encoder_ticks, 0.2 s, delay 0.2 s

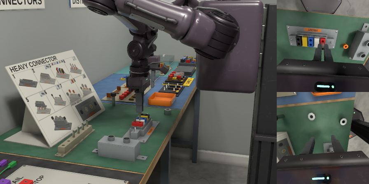R joints 128 48 -125 130 -70 15 -103, 372 -191 133, 0 0 -100, -100 0 0, 47. L joints 114 22 -110 128 -68 11 14, 327 49 105, 0 0 -100, 0 100 0, 7. Torso joints 739. Base. Camera 11 1108 464, 28 -92 -26, -96 -29 0
3506,2596,625,3529,1249,2221,879,47,3343,2299,795,3501,1274,2170,2202,7,739,0,0,2048

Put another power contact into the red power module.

3506,2596,625,3529,1249,2221,879,47,3326,2293,782,3497,1282,2147,2201,0,739,0,0,2048
